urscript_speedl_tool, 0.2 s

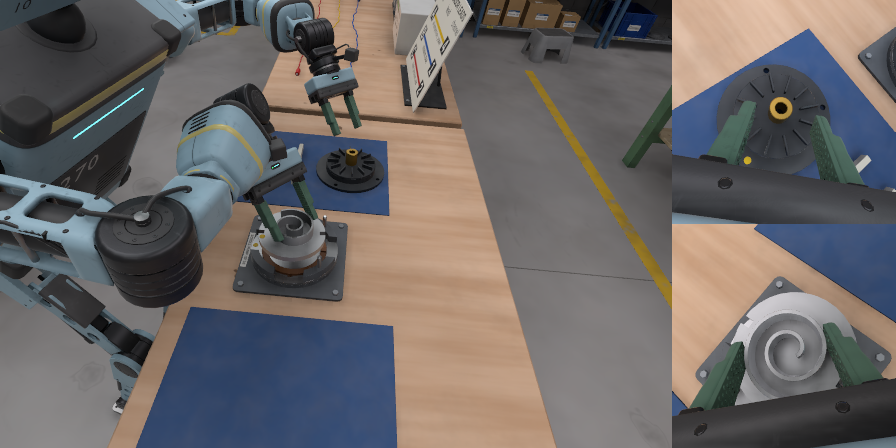R -43 506 518, 44 79 -43, -69 -1 -72, 71. L 54 494 835, 40 75 -52, -79 -1 -61, 52. Camera 606, 4 70 72, 100 -6 0

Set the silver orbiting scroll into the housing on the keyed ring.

speedl(in_tool([-0.019, -0.042, -0.015, -0.20, 0.00, 0.24]), a=5) # right
rq_move(114) # right
speedl(in_tool([0.000, 0.000, 0.000, 0.00, 0.00, 0.00]), a=5) # left
rq_move(134) # left
